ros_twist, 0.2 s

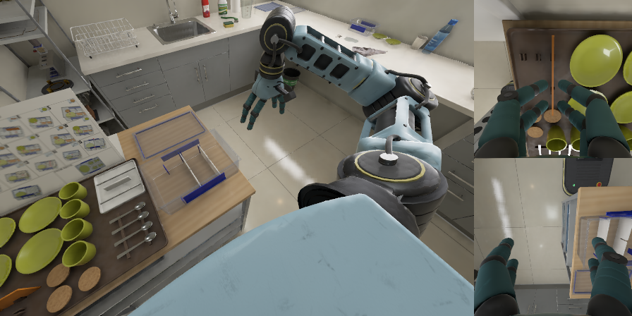R 399 -330 231, 0 0 -100, 0 100 0, 112, tips 19 -66 131, 19 66 131, -19 66 131, -19 -66 131. L 370 534 107, 1 0 -100, 100 1 1, 14, tips 19 15 131, 19 -15 131, -19 -15 131, -19 15 131. Base. Camera 112 -38 579, 46 -31 -83, -55 -83 0

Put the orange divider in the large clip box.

right_twist: {linear: {x: 0.000, y: 0.000, z: 0.000}, angular: {x: 0.00, y: 0.00, z: 0.00}}
right_gripper: {position: 0.112}
right_thumb: {thumb_x: 0.000, thumb_y: 0.000, thumb_z: 0.000}
right_index: {index_x: 0.000, index_y: 0.000, index_z: 0.000}
right_middle: {middle_x: 0.000, middle_y: 0.000, middle_z: 0.000}
right_ring: {ring_x: 0.000, ring_y: 0.000, ring_z: 0.000}
left_twist: {linear: {x: -0.002, y: 0.001, z: -0.033}, angular: {x: 0.00, y: 0.00, z: 0.00}}
left_gripper: {position: 0.014}
left_thumb: {thumb_x: 0.000, thumb_y: 0.000, thumb_z: 0.000}
left_index: {index_x: 0.000, index_y: 0.000, index_z: 0.000}
left_middle: {middle_x: 0.000, middle_y: 0.000, middle_z: 0.000}
left_ring: {ring_x: 0.000, ring_y: 0.000, ring_z: 0.000}
cmd_vel: {linear: {x: 0.000, y: 0.000}, angular: {z: 0.00}}
